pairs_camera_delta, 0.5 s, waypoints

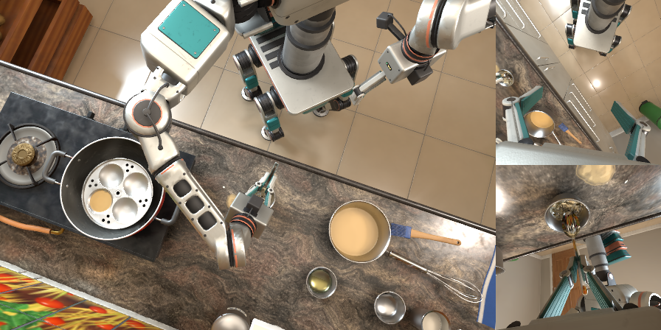R 58 43 960, 37 -54 75, -88 -46 10, 8. L 322 -186 826, 1 19 98, 90 -42 8, 144. Camera 1068, -1 -19 -98

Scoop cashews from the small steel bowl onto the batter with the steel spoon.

R: position x=+8 y=-8 z=+26 rotation rx=-21.9 ry=-11.0 rz=+2.4 grip=-1 | L: position x=+0 y=+0 z=+0
